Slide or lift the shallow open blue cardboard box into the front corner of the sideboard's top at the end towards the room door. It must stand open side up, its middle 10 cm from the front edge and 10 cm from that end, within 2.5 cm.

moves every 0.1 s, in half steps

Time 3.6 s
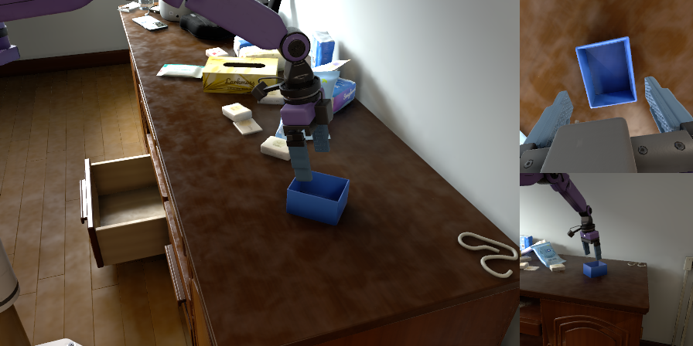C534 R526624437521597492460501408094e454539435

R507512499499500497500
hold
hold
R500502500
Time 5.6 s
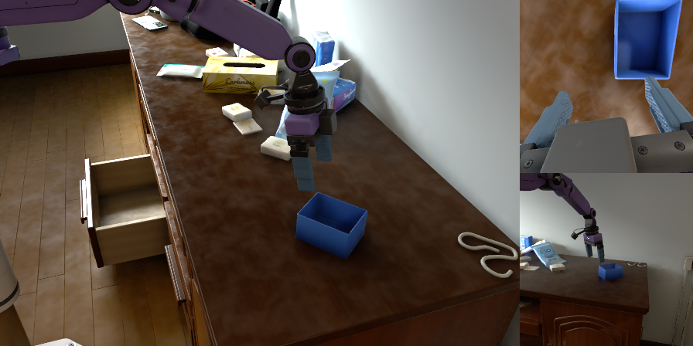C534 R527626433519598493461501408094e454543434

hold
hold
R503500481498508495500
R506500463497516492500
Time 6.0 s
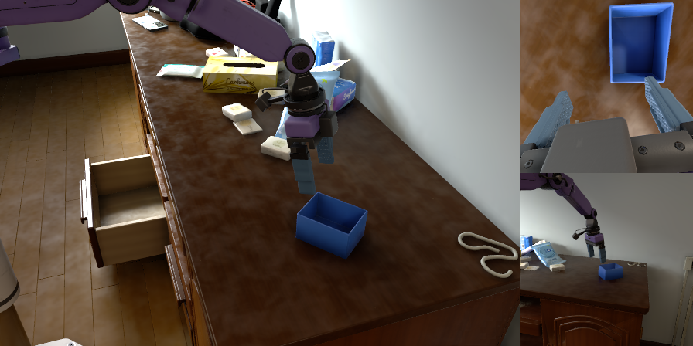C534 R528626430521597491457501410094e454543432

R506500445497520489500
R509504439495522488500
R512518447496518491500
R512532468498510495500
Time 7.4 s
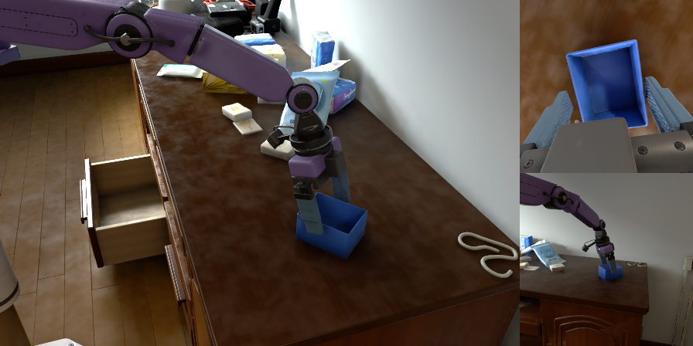C534 R532637416527595485444503417094e454558427

hold
R500500500500500500497
hold
R500500500500500500497
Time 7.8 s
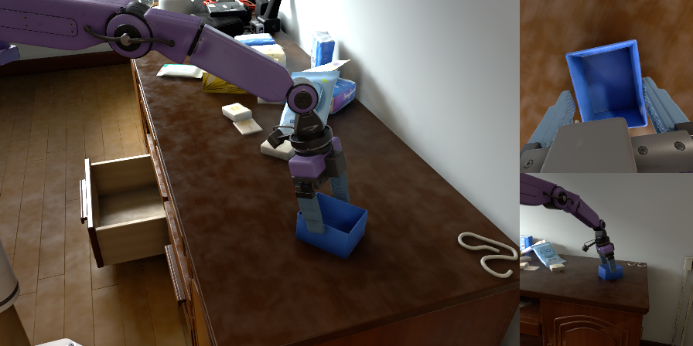C534 R532637416527595485444503417087e454558427

hold
R500500500500500500497
hold
R500500500500500500497
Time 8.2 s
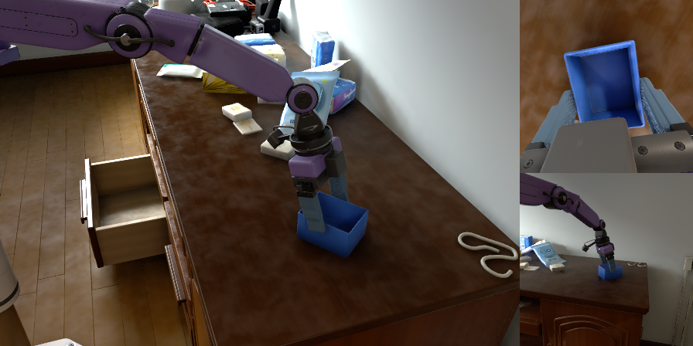C534 R532637416527595485444502417081e454558427

hold
R500500500500500500497
hold
hold
R500492500
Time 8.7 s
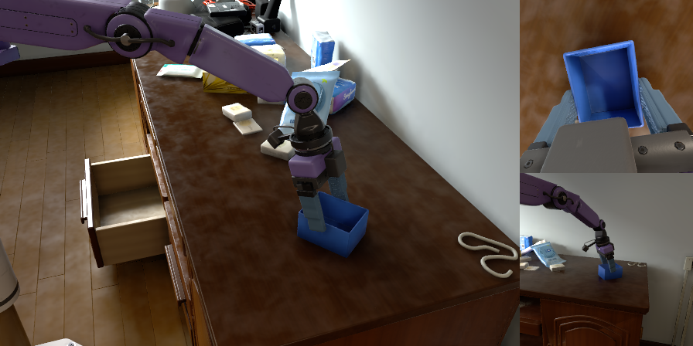C534 R532637416527595485444502417077e454558427

R500478500
R500468500
R500466500e498466495
R499474502e498476495
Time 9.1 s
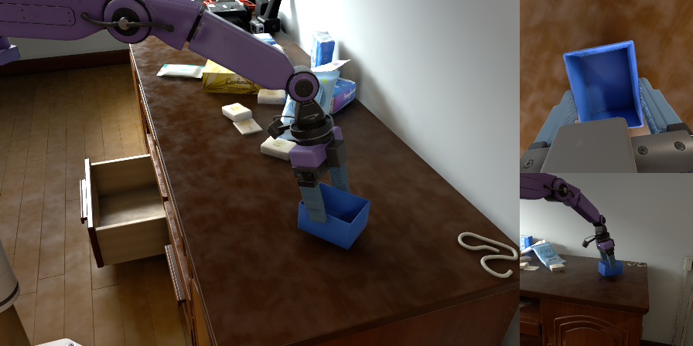C534 R532631416527595485444503417077e455551427

R498488499e497488496
hold
hold
R486500484
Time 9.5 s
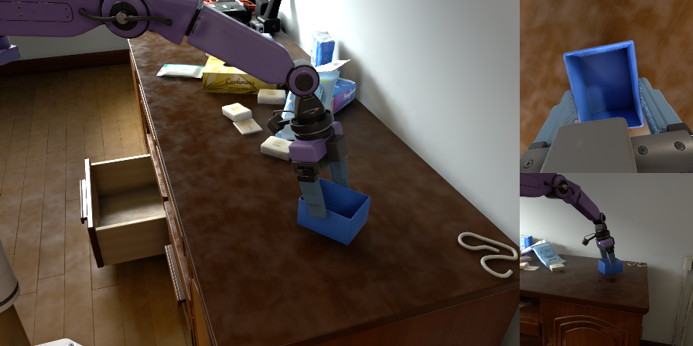C534 R532629416527595485444503417077e454550426

R469500464
R451498443
R438498433
R430500423
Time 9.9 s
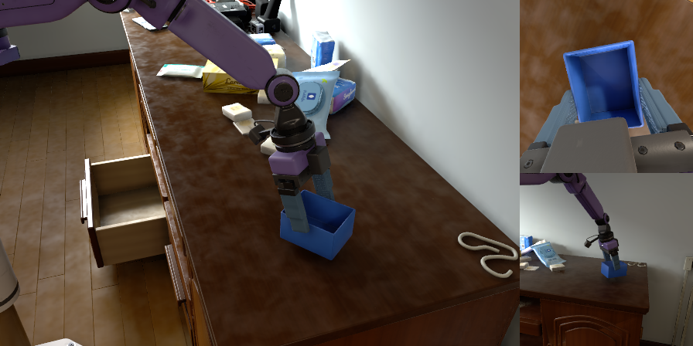C534 R522629405527595485444503417077e451537417

R429502424
R428502422
R432506428
R448520443
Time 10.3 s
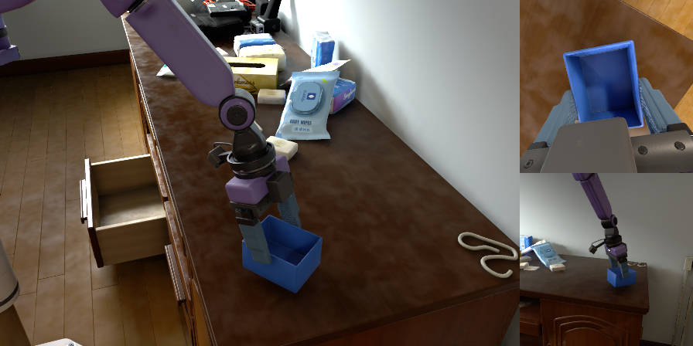C534 R507630388527595485444503417077e445527405

R469532468
R486534484
R493528492
hold
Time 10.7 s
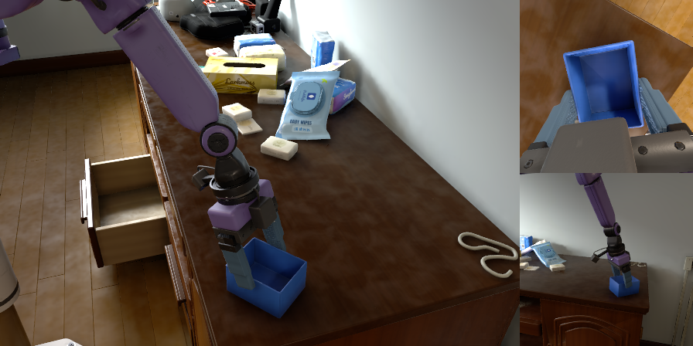C534 R502637383527595485444503417077e445530401

R500504500
hold
hold
R500502500500500500517
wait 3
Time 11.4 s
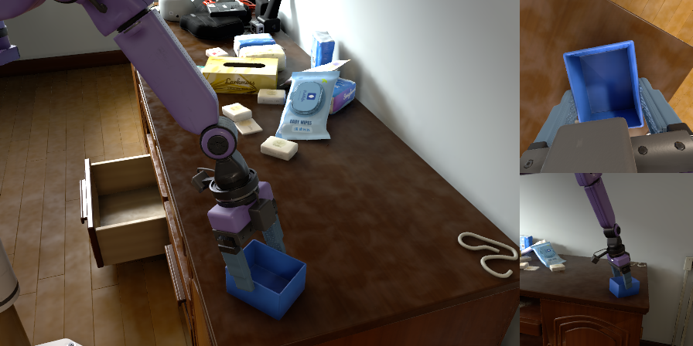C534 R502637383527595485444502417082e445531401

hold
hold
R499490502
R494474503
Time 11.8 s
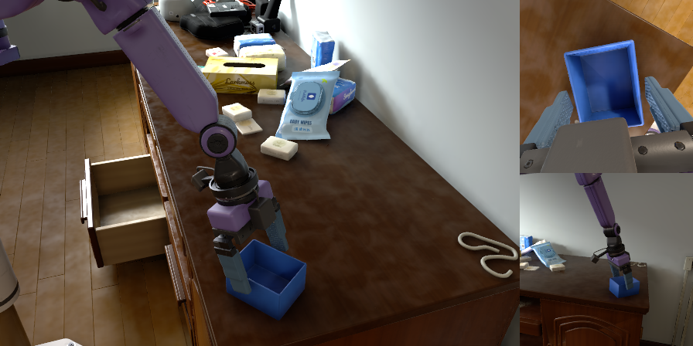C534 R502636383527595485444503417094e445530401

R487454507
R481434510
R477422513
R477418513
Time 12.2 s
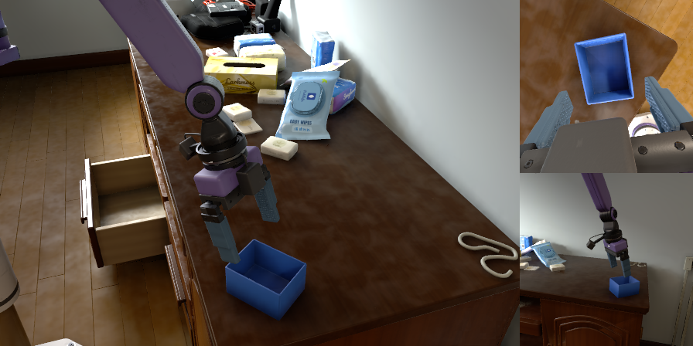C534 R498621386527595485444503417094e440517403

R480428512
R485446510
R490468506
hold
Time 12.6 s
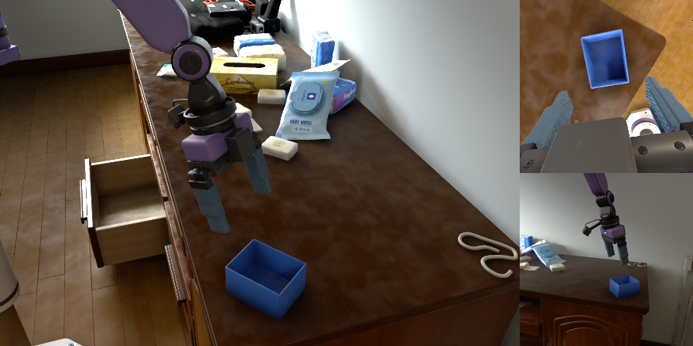C534 R495610388527595485444503417094e435507405

hold
hold
hold
hold
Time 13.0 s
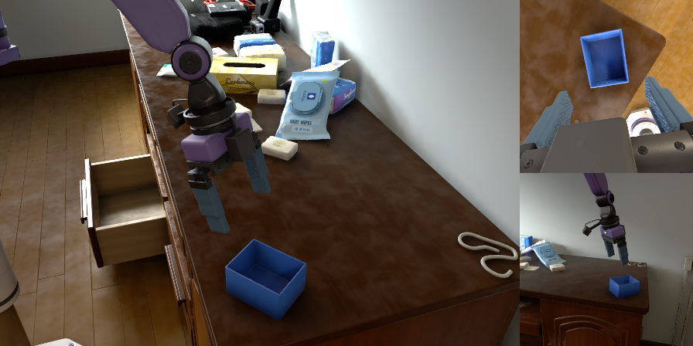C534 R495610388527595485444502417094e435507405

hold
hold
hold
hold
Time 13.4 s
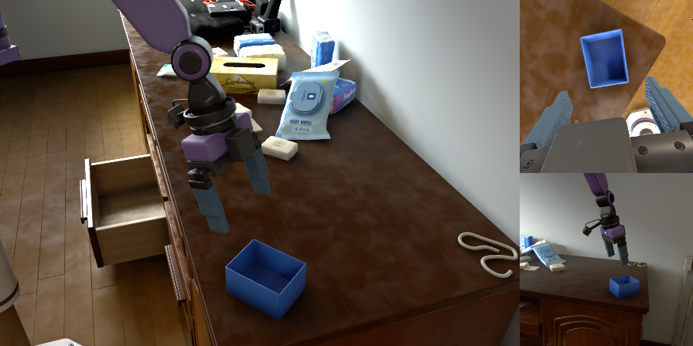C534 R495610388527595485444502417094e435507405

done
